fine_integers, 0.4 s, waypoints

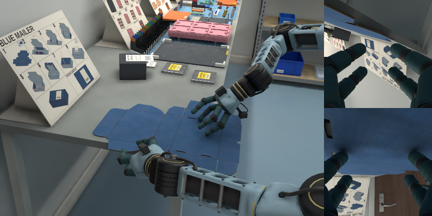R 486 -82 30, 69 28 -67, -38 92 0, 77, tips 19 -46 131, 19 47 131, -19 46 131, -19 -46 131. L 627 172 49, 58 -73 -36, 67 68 -29, 30, tips 19 23 131, 19 -23 131, -19 -23 131, -19 23 131. Base. Camera 400 902 592, 19 -86 -47, -97 -24 4
48597,-8178,3026,-4528,22684,1996,7668,1867,-4616,13092,1857,4672,13083,-1857,4599,13120,-1857,-4608,13136,62693,17207,4883,5795,19401,-7974,3017,1856,2323,13145,1857,-2314,13103,-1857,-2323,13108,-1857,2298,13102,0,0,0

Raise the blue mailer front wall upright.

48589,-8203,2387,-4521,22683,1989,7649,1867,-4622,13087,1857,4702,13094,-1857,4650,13111,-1857,-4564,13128,67701,14650,2115,-2860,22053,-14019,2975,1856,2323,13142,1857,-2315,13116,-1857,-2323,13105,-1857,2297,13105,-11,0,0
